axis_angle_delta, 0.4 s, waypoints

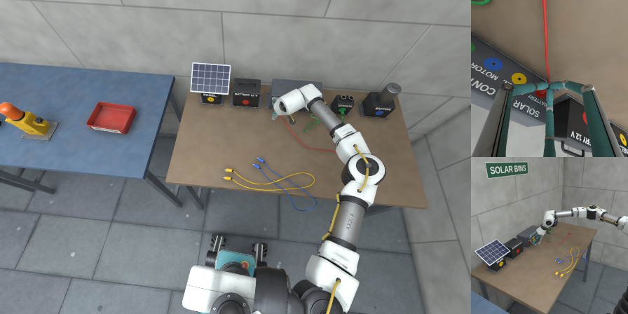R 853 -76 51, 52 11 -85, -19 98 1, 4, tips 0 -10 197, 7 3 197, -6 4 197. Base. Camera 137 5 947, 41 8 -91, 18 -98 0

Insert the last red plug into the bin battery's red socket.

position: 0.0 -0.1 -0.2; rotation: -0.34 0.94 0.07 0.2; gripper: 2.5; thumb: 0.0 -0.9 0.3; index: 1.0 0.6 0.3; middle: -1.0 0.5 0.2
base: 0.0 0.0 0.0
